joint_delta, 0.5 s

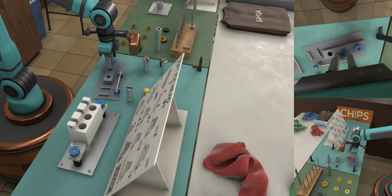R joints -7 -6 116 0 69 -7, 574 59 861, 0 0 -100, -23 97 0, 22. Camera 1051 -753 1572, -25 67 -70, 93 36 0

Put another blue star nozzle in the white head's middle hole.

R596507418503573423479
